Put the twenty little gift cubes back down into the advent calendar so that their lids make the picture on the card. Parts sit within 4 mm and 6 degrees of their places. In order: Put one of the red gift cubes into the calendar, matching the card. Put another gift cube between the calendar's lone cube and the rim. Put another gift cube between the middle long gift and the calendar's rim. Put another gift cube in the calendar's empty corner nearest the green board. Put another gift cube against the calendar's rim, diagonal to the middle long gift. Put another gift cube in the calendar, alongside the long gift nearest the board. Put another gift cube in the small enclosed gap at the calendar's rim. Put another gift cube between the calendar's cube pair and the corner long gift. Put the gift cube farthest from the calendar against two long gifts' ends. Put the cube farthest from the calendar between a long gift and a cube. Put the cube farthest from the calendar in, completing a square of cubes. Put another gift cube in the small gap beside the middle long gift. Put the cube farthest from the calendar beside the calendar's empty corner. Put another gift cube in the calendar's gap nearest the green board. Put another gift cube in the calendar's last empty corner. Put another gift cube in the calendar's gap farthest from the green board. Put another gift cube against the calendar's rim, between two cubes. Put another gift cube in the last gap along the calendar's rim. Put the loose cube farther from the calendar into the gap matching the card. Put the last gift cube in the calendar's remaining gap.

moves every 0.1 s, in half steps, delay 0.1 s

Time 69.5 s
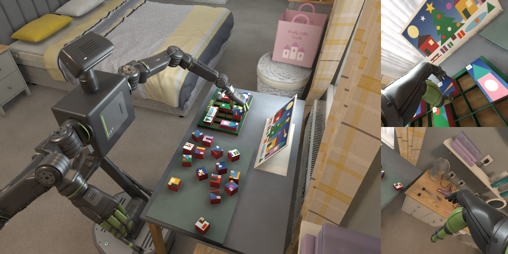C544 R434687352500600500593500463096t515488623i521606624m504606625r487607622l472604602e349680351 L557774568503600504407501537041t517482624i524426626m506427624r490457556l478458551e468691588

hold
Lt499485498i498507499m500506500
hold
L501502504
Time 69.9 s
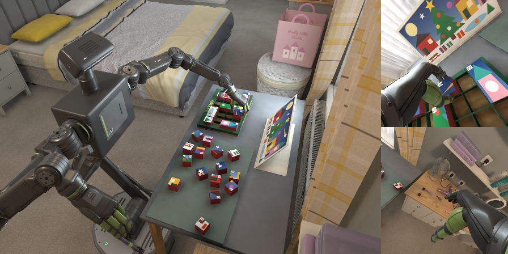C544 R434687352500600500593500463096t515488623i521606624m504606625r487607622l472604602e349680351 L557774568499600503407499537041t517482624i524426625m506427624r490457556l478458551e469692587

L500492504
L500478504
L499462503
L499450498
